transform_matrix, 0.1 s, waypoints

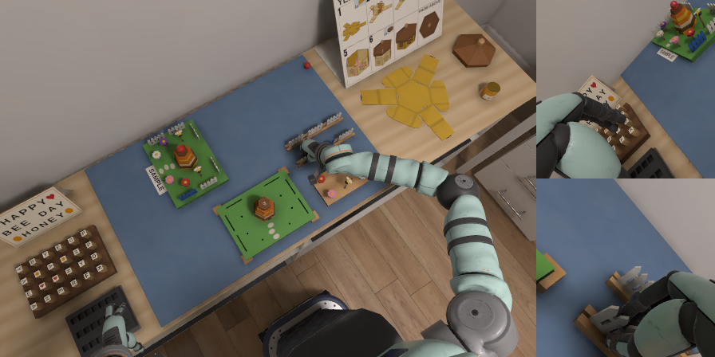R 608 -250 33, 0 0 -100, 100 0 0, 0, tips 13 33 104, 20 44 105, 5 45 105. L 419 353 251, 0 0 -100, -100 0 0, 81, tips 13 10 103, 18 -89 104, 3 -89 105. Base. Camera 304 80 1098, 27 -17 -95, -52 -85 0
right matrix: 0.000 1.000 0.000 0.608 1.000 0.000 -0.003 -0.250 -0.003 0.000 -1.000 0.033; gripper: 0.000; thumb: 0.013 0.033 0.104; index: 0.020 0.044 0.105; middle: 0.005 0.045 0.105
left matrix: 0.002 -1.000 -0.002 0.419 -1.000 -0.002 -0.001 0.353 0.001 0.002 -1.000 0.251; gripper: 0.081; thumb: 0.013 0.010 0.103; index: 0.018 -0.089 0.104; middle: 0.003 -0.089 0.105
base: 0.000 0.000 0.000

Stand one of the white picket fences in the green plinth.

right matrix: 0.000 1.000 0.001 0.608 1.000 0.000 -0.003 -0.238 -0.003 0.001 -1.000 0.063; thumb: 0.014 0.044 0.100; index: 0.018 0.038 0.103; middle: 0.005 0.039 0.102
left matrix: -0.002 -1.000 -0.003 0.418 -1.000 0.002 0.001 0.353 -0.001 0.003 -1.000 0.251
base: -0.001 -0.001 0.000
